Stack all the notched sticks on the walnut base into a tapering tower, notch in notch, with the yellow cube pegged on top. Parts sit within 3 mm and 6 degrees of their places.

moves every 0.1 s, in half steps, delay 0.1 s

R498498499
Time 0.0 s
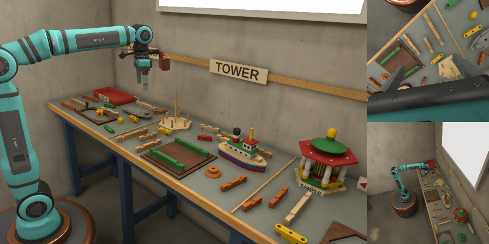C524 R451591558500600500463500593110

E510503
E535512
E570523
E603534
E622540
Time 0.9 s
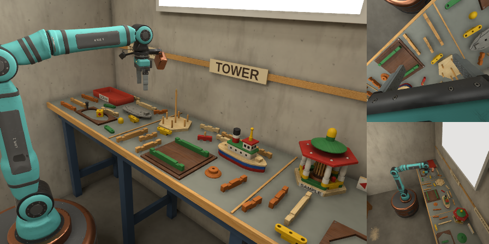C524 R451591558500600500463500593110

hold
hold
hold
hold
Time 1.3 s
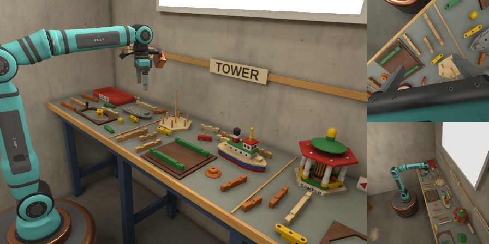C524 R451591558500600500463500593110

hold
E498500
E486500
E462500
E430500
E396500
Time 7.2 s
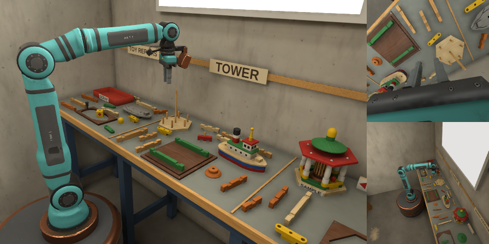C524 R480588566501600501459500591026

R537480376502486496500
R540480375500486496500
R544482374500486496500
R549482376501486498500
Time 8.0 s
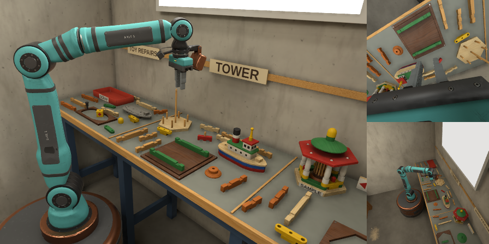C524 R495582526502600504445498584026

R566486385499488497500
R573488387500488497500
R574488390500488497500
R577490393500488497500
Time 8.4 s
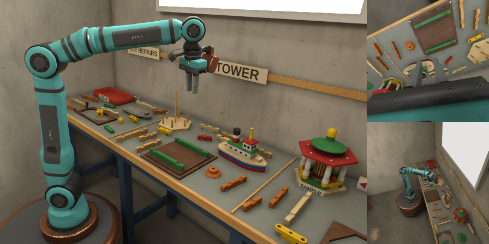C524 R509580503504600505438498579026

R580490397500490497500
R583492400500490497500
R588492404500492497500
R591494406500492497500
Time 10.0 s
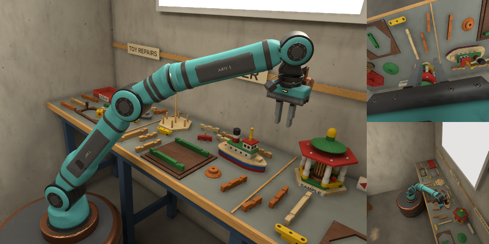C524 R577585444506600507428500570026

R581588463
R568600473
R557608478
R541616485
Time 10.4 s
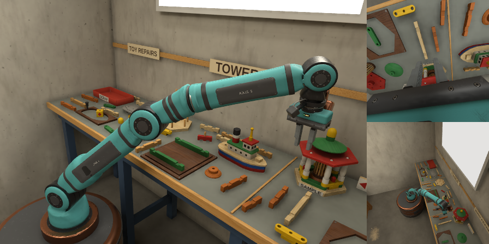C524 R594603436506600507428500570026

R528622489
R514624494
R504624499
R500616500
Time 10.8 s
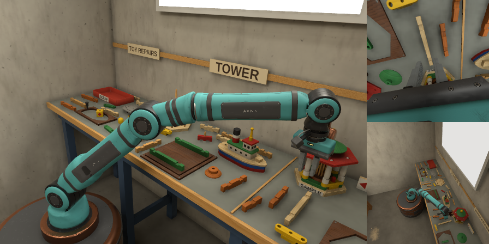C524 R599625434506600507429499570026

R496600501
R496572501
R496546501
R499520501
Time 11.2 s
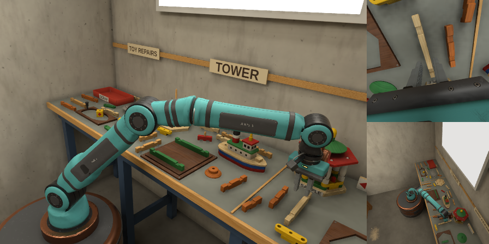C524 R599642434506600506428500570026

hold
hold
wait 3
R496494501
R496492501
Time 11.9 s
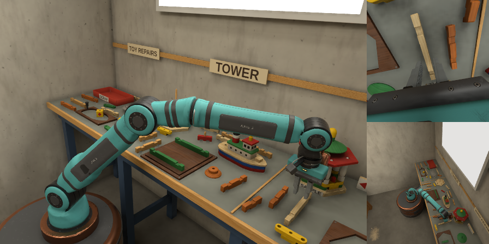C524 R599645434506600506428500570026

hold
R496494501
hold
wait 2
R503512500493498507500
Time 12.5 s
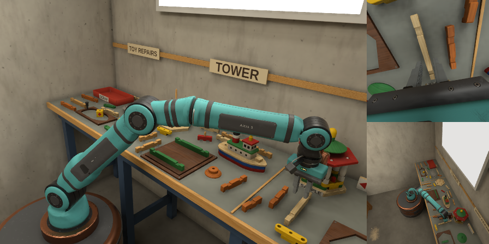C524 R599644434506600506428500570026

R507528499486496511500
R508544500
R504548499
R496538498499500501500
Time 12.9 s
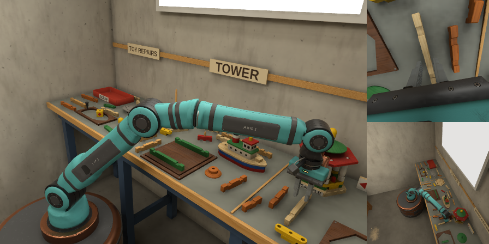C524 R600649434501600501427500569026

R494532500
R496526501
R499518501
R499508501
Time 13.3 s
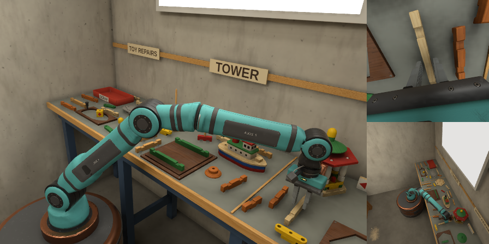C524 R600656434500600500427500569026

hold
hold
R497496500500500500474
hold
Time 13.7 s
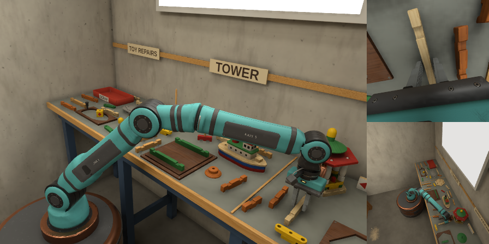C524 R600658434500600500427500569026

hold
R499496501
R499494501
R497486503
R494472503
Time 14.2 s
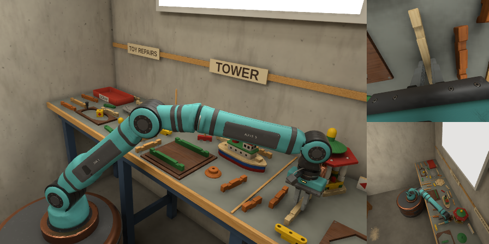C524 R600657434500600500427500569015

R487448510
R478426515
R460412530
R441414545
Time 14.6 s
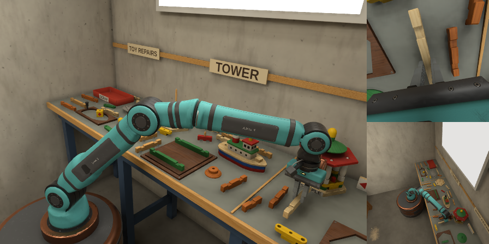C524 R598649435500600500427500569015

R420432561
R407450571
R399470576
R397482578
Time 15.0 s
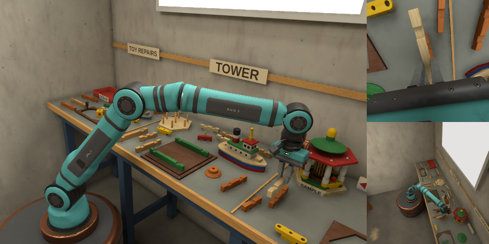C524 R584638446500600500427500569015

R396490579
R396494579
R394496580
R394498580
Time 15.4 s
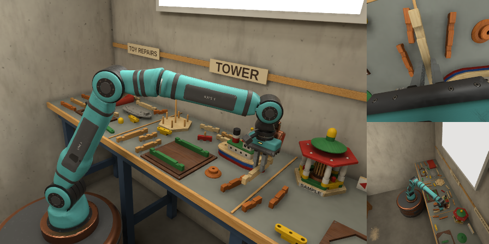C524 R566636460500600500427500569015

R396500582
R396500579
R396502579
R396502579500502500500
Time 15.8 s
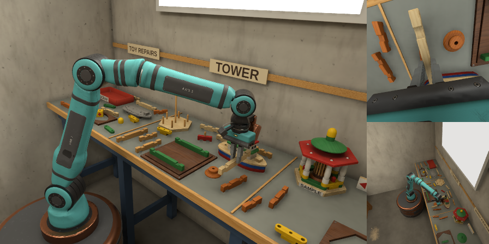C524 R548637474500600500427500569015

R396504579
R396504579
R396506580
R398508578
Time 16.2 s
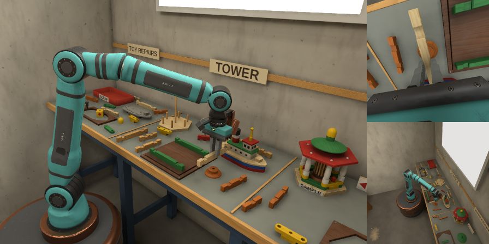C524 R530639488500600499428501569015

R406510573
R420512561
R441514543
R463514527
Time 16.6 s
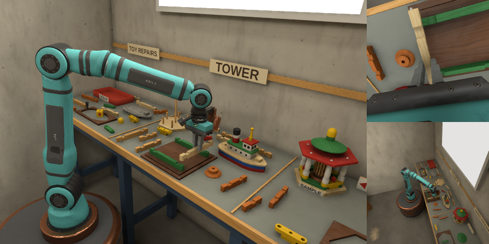C524 R515640499501600499428501569015

R483508514
hold
hold
hold
R494508503
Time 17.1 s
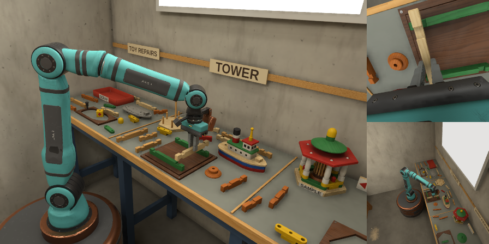C524 R511643503500600500428500569015

R490520504
R490530504
R494530503
R497524503
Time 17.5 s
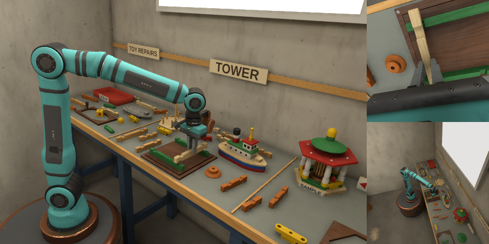C524 R510647503500600500428500569015

R499518501
R497510500
R497508500500500500511
hold
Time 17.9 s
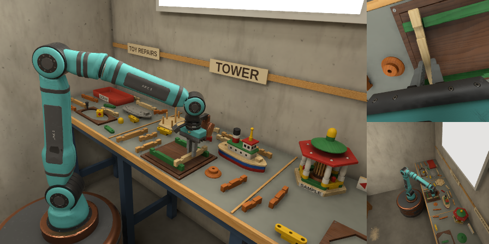C524 R510650504500600500428500569015

hold
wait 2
R499488501
R497474503
R490452513500496500500
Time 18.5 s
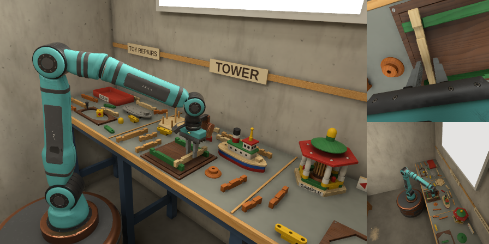C524 R510650504500600500428500569026

R481436524500494500500
R463432549500486500500
R448442570500480500500
R435458593501474499500
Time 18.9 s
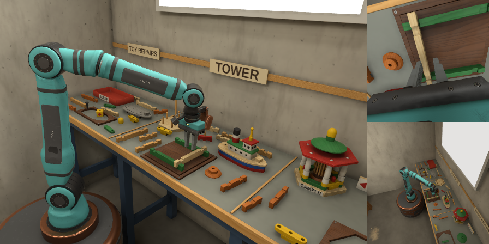C524 R507641507500600500425500567026

R429472603502472499500
R430484609500470500500
R428492611500468500500
R432498614501468502500
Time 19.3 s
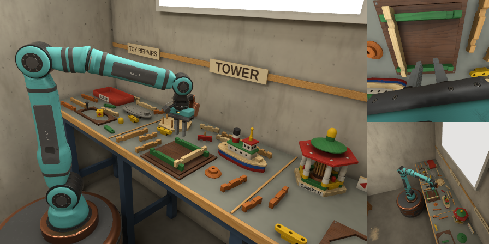C524 R496635525501600500415501553026

R431500614503468501500
R434500615501468502500
R435502616501468502500
R437504616501468502500
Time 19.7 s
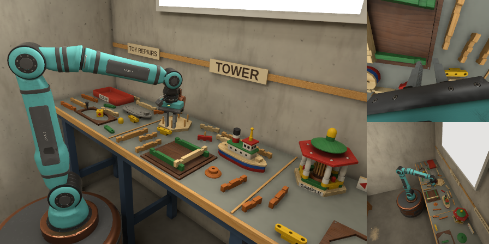C524 R485635542501600500407501538026

R439506616502468499500
R440506617502468499500
R442504619502468500500
R445506621502468502500
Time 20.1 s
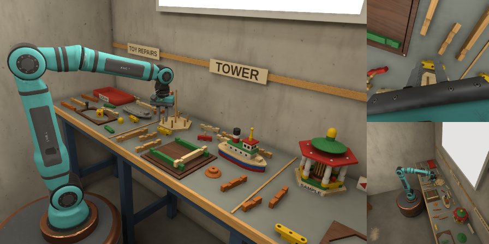C524 R473636565501600499401501516026

R448506623502468502500
R450506623502468502500
R452506623502470500500
R454508622502470500500
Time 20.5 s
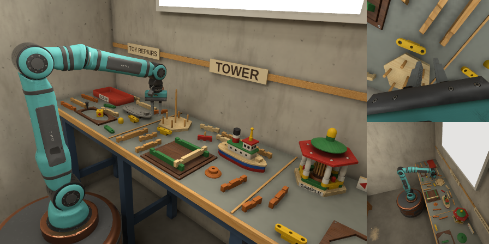C524 R464637587500600499400500497026

R456508623502468500500
R456510625502468502500
R459508627502468500500
R460508626502468500500
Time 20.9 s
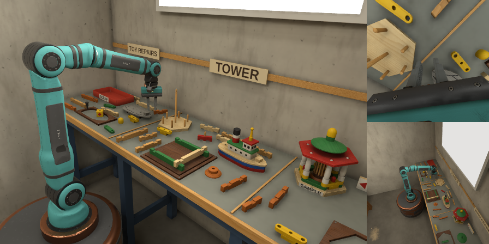C524 R457639606501600500402501480026

R462508626502468501500
R464508625500468500500
R467508627500468500500
R469508627502468501500
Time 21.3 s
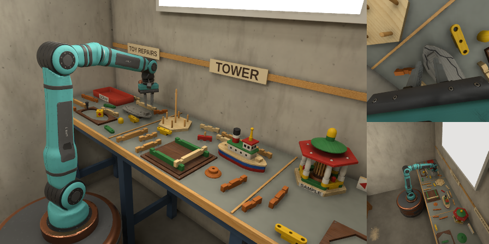C524 R450640628501600500408501461026

R471510627502470501500
R472510627502470501500
R474510626502470501500
R477510616502472501500
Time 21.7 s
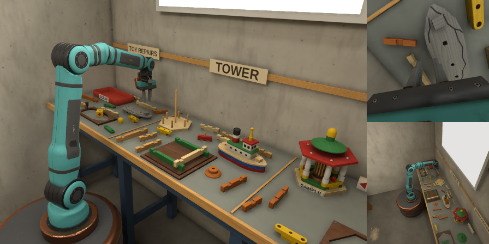C524 R444642654501600500418500442026

R482508598502476501500
R487506571500482500500
R492504547500488500500
hold
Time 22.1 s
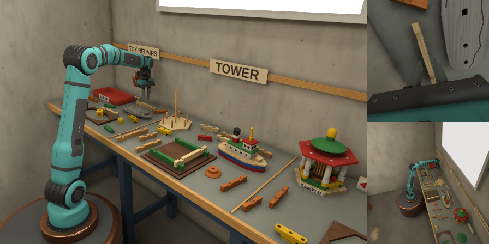C524 R440645673500600500428500430026

R499498507
hold
hold
hold
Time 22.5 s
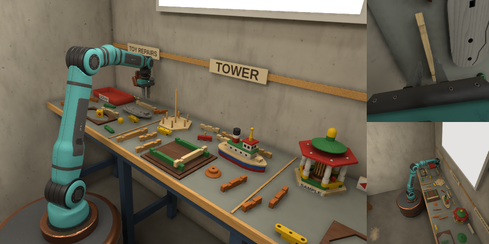C524 R440645676500600500430500428026

hold
hold
R499498496
R500498494
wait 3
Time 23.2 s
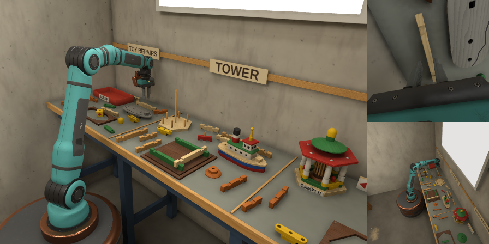C524 R440645676500600500430500429026

R499512493501498501500
R497528491
R499542490
R499544496
R500540497
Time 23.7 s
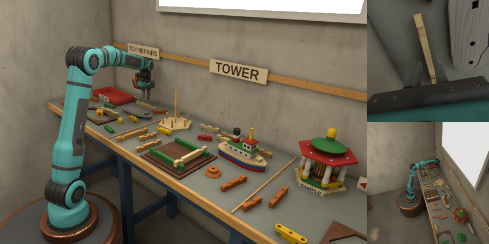C524 R440648675500600500431500428026

R499534499
R497526497
R499518499501500499500
hold
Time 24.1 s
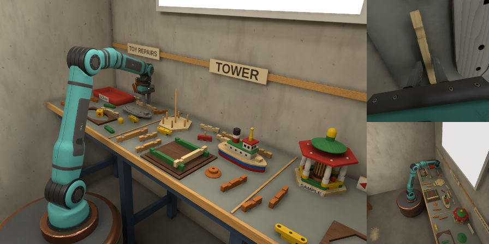C524 R440656675500600500431500428026

hold
hold
R497496497500500500474
hold
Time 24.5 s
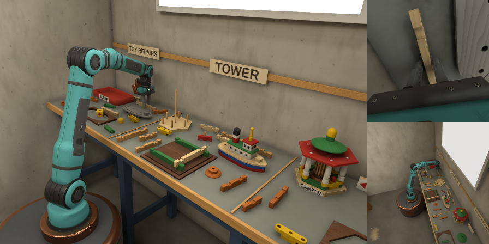C524 R440658675500600500431500428026

hold
hold
R500496497
R500486497
R500470494
